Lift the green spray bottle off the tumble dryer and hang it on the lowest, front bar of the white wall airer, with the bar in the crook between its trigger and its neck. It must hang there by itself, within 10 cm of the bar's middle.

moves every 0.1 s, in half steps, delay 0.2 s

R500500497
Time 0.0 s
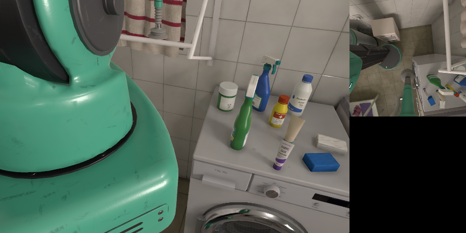C535 R491536381499600503536497593040e478428311

hold
R502506499e500508503
R502512499e500514503
R502518496e500520500
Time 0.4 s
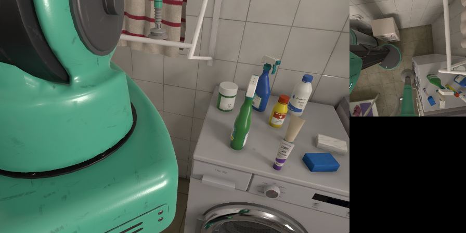C535 R491536381499600503536497593040e478428311

R502524496e500526500
R502530499e501534502
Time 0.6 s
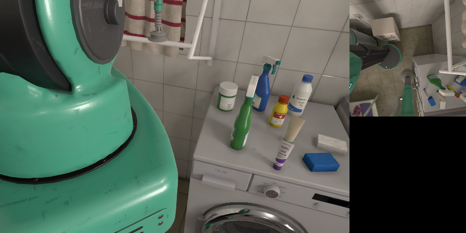C535 R491538381499600503536497593040e478430311

R502536499e500538503
R500542497e500540503
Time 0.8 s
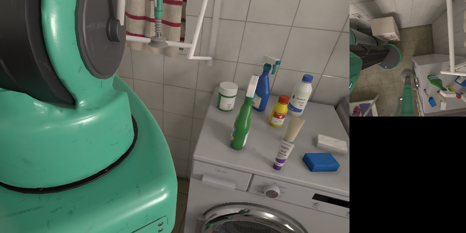C535 R491541381499600503536497593040e478432311

R500548497e501542504
R502550499e501544507
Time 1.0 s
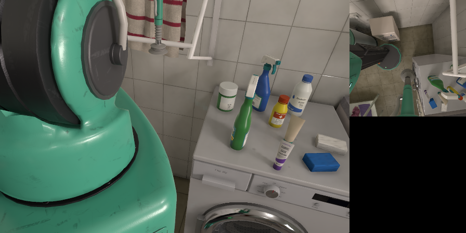C535 R491546381499600503536497593040e478437311

R502546499e501542504
R502538499e500540500
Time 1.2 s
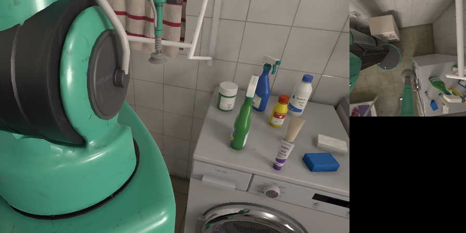C535 R491552381499600503536497593040e478441312

R500536497e500540500
R500538497e500540500
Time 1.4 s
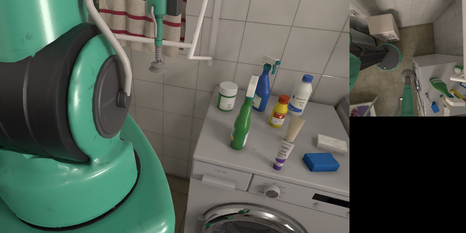C535 R491557381499600503536497593040e479446312

R500538497e500540500
R502540499e501540502
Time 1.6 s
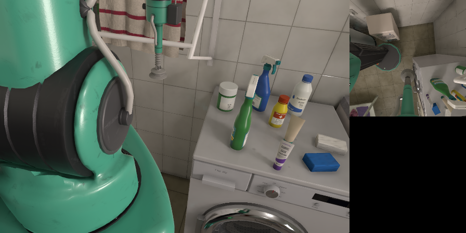C535 R491561381499600503536497593040e479450312

R502538499e501540502
R503538498e501540502
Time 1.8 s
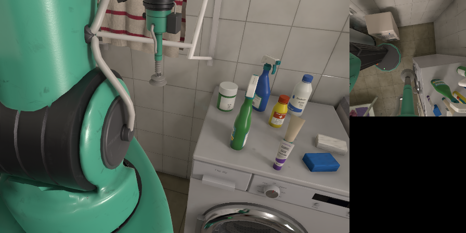C535 R491565381499600503536497593040e479455312

R503538498e500540500
R500538497e500540500
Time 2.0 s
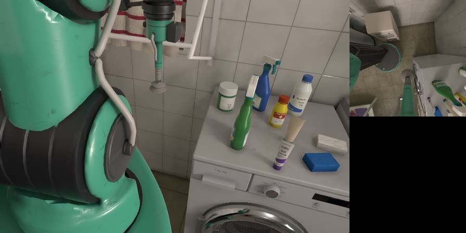C535 R491570381499600503536497593040e479459312

R500540497e500540503
R500540497e500540503
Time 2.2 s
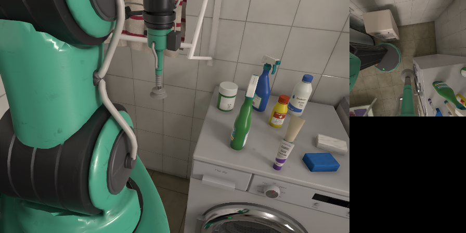C535 R492574381499600503536497593040e479464312

R500538497e501540502
R502536499e500540500
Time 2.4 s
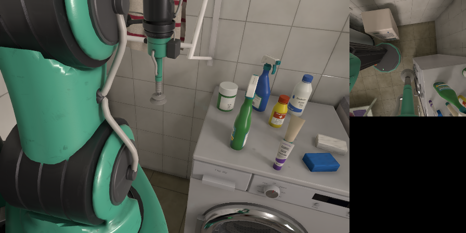C535 R491579381499600503536497593040e479468312

R502538499e500542500
R502542499e500542503
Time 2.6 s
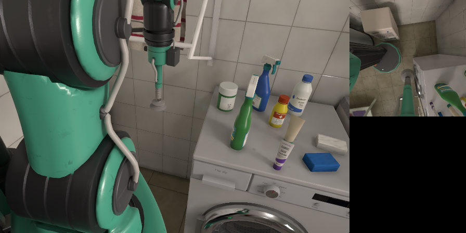C535 R491583381499600503536497593040e479473312

R502540499e500540503
R500538497e500540500
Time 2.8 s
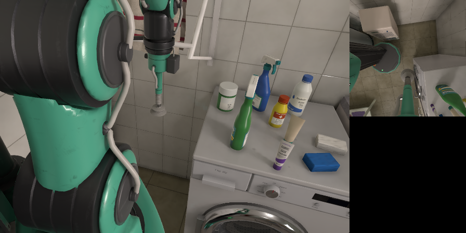C535 R492588381499600503536497593040e479477312

R500540497e500542500
R500540497e500542500
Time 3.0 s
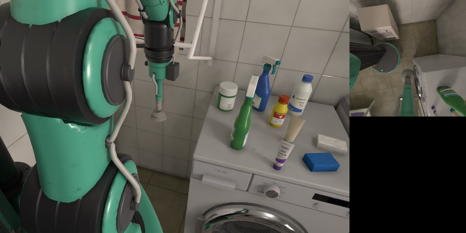C535 R492592381499600503536497593040e479482312

R502540499e500542503
R502538499e501540502
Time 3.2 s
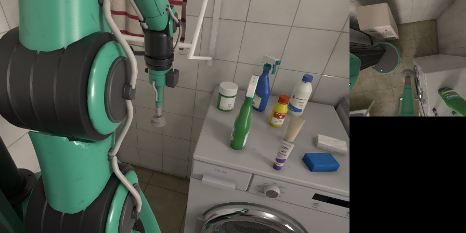C535 R491597381499600503536497593040e479486312

R502540499e500540503
R502538499e500540500
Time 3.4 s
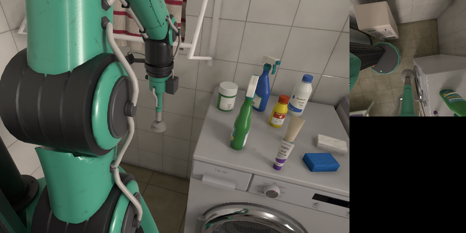C535 R491602381499600503536497593040e479491312

R500538497e500540500
R500538497e500540500
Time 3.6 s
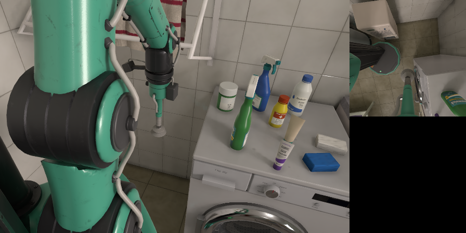C535 R492606381499600503536497593040e479496312

R500538497e500540500
R502540499e500540503
